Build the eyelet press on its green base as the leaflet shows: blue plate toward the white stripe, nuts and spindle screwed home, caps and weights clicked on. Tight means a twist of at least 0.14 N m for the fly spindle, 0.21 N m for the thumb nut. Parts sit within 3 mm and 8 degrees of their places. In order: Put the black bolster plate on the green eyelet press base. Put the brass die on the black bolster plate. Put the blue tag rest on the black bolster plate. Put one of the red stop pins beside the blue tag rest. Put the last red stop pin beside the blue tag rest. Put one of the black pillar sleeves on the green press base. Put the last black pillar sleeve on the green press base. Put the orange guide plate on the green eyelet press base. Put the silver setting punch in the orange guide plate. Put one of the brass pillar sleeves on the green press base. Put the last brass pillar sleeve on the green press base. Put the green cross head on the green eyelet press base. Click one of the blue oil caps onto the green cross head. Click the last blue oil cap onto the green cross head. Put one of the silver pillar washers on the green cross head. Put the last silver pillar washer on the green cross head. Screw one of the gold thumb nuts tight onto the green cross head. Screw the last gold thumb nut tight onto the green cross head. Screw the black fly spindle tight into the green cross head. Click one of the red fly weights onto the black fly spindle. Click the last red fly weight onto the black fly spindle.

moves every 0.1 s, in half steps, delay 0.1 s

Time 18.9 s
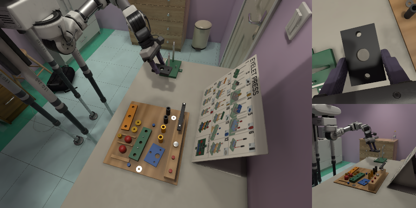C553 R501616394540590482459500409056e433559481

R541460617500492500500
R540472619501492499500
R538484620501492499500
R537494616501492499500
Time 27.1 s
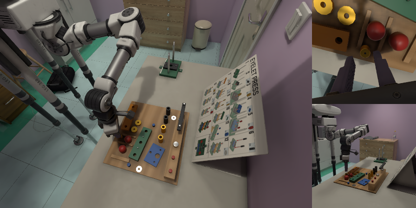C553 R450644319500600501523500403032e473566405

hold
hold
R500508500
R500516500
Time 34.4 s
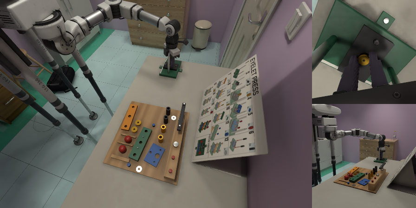C553 R517649436499600499544499410019e439578480

hold
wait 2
R500484500
R500464500e494490503
R500428500
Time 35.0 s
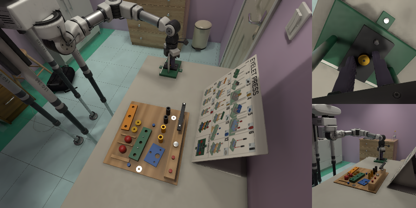C553 R517648436499600499544499410028e439578480

R499402499
R498380496501498499500
R495378487
R485390464500496500500
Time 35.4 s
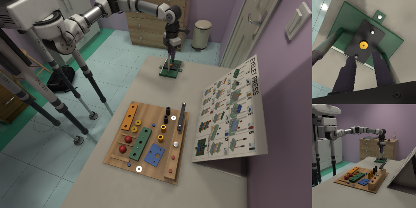C553 R517630436500600499544499410028e438570480

R474414434500492500500
R463450408501488499500
R459484391501486499540
R457512381501484499540
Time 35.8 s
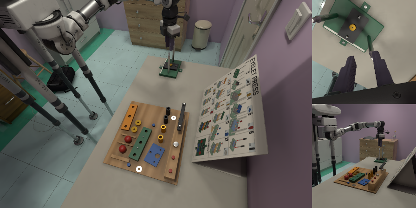C553 R512611424501600500549499413028e438559477

R459524380501484499540
R462530380500484497540
R466530381500484497540e549502450
R469530378501484499530
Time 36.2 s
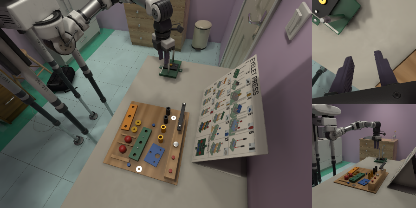C553 R504615399503600501559499419042e445556469

R470530377501484499500
R473530376501484499500
R477530378501484499500
R481530376501484499500
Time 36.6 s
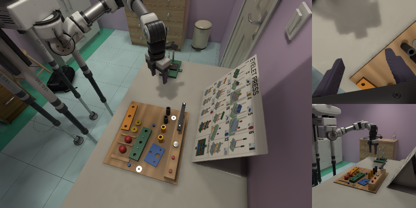C553 R497621374503600503568500426073e457556455

R483530375501484499500
R484530376500484497500
R487530376500484497500
R493530376501484499500
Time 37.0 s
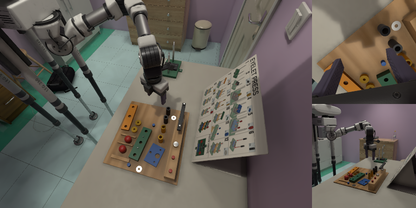C553 R493628349504600505576500435072e467557433

R495530376501486499500
R497530374501486499500e514534374
R500528377501484499500
R503528385503486497500
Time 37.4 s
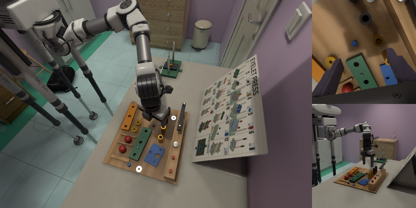C553 R492634323504600507583501444072e472562407

R505526401503488497500
R502528433500492497500
R503526467499496499500
R504518490
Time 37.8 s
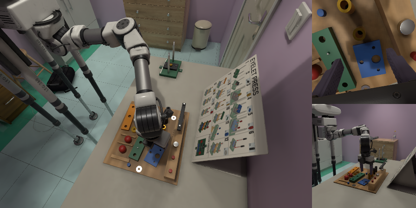C553 R492640303504599510587501451072e470568385

hold
hold
hold
R501514501
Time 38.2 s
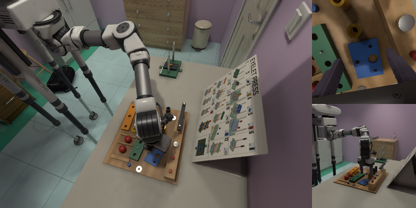C553 R493642302505599509587500451072e470570383

R501532501
R500550500
R500554500
R500544500
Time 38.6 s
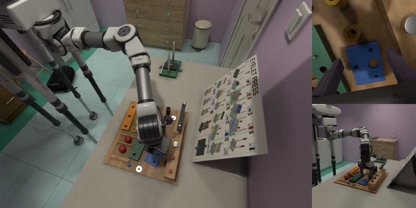C553 R493649302505599509587500451072e470572383

R500526500
hold
hold
hold
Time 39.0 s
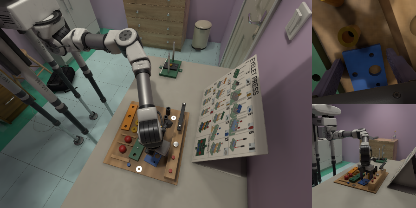C553 R493654302505599509587500451072e470576383

R500500500500500500476
hold
hold
hold
hold
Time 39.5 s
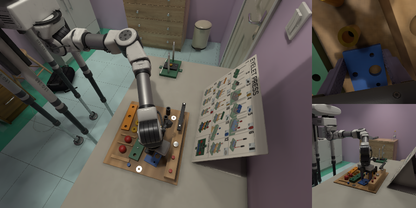C553 R493654302505599509587500451060e470576383

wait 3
R500482500
R500462503
R502432510
R502416524500498500500
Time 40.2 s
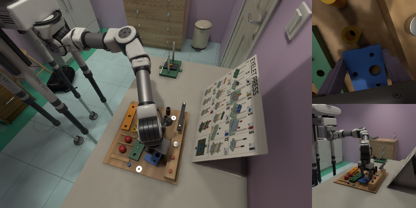C553 R493649302505599509587500451060e470574383

R509424555
R515446587500496500500
R520464614501494501500
R520468625
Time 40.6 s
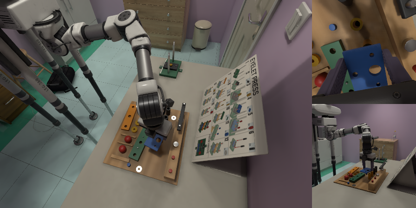C553 R495635315505599509588499453060e471564394

R522468629501496501500
R522468629500494500500
R520468631500494500500e479478617
R520468631501494501500
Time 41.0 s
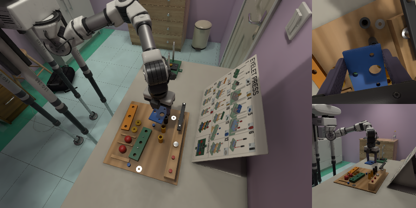C553 R499629341505599509590499457060e470557419

R520468631501494501500
R522468629500494500500e459488603
R522468629500494500500e460514605
R522468629e457516596
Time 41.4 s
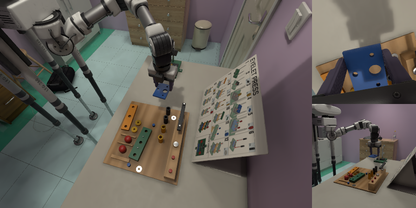C553 R503622368505599509592499460060e463554441

R522470629501494501500e449502587
R519468630501494501500
R519468630500494500500
R520468628500494500500
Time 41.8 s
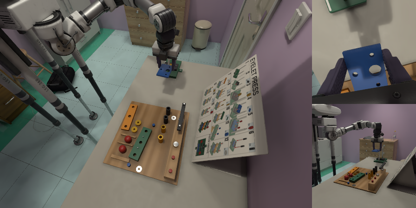C553 R508615395504599509593500464060e453555460

R522474629
R522480629503496500500
R520490631503494500500
R519498627500494500500
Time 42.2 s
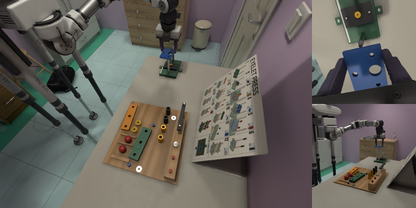C553 R512610421504599510594500467060e441554472

R517518606500496500500
R513540580500496500500
R509576546e495544520
R504606520e503558517
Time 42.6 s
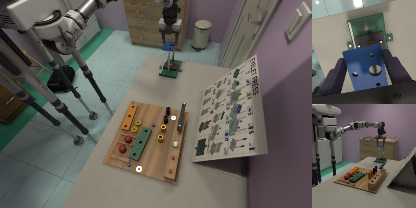C553 R515616441503600509595500470060e434557479

R501622501501500499500
R501616499
R501588499
R500556500
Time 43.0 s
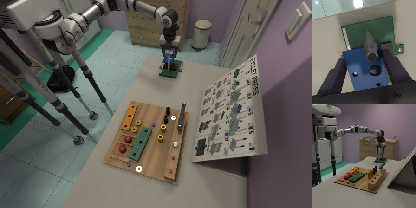C553 R516639442503599510595500470060e436568481

R499526499
hold
R500500500
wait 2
R500504500
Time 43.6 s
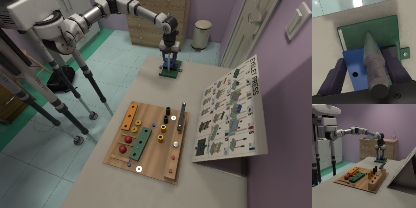C553 R516645442503599510595500470060e436572482

R500508500497500500500
R500512500
R501514501
R500514500
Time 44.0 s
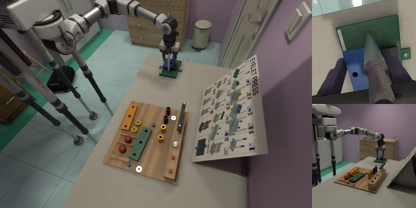C553 R516646442503600509595499470060e436573482

R500514500
R500510500
hold
hold
